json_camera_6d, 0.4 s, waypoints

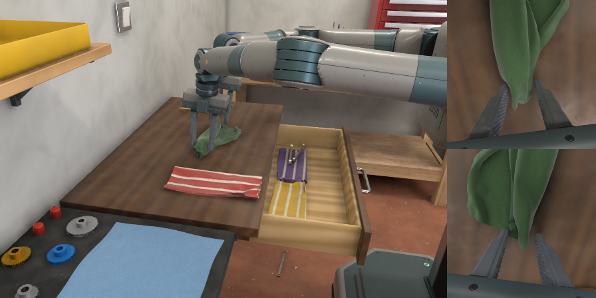R -18 -113 1321, -11 88 47, -97 -20 14, 45. L -66 -14 1124, -11 88 46, 97 20 -15, 45. Base. Camera 1333, 1 -89 -45
{"right": {"position": [-0.018, -0.113, 1.321], "rotation": [-0.215, 0.438, -0.873, -0.971, -0.195, 0.141], "gripper": 0.045}, "left": {"position": [-0.066, -0.014, 1.124], "rotation": [0.219, -0.432, 0.875, 0.969, 0.198, -0.145], "gripper": 0.045}, "base": [0.000, 0.000, 0.000]}

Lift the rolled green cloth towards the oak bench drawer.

{"right": {"position": [-0.008, -0.132, 1.323], "rotation": [-0.213, 0.397, -0.893, -0.969, -0.202, 0.142], "gripper": 0.045}, "left": {"position": [-0.061, -0.025, 1.108], "rotation": [0.220, -0.448, 0.867, 0.969, 0.200, -0.143], "gripper": 0.045}, "base": [0.000, 0.000, 0.000]}
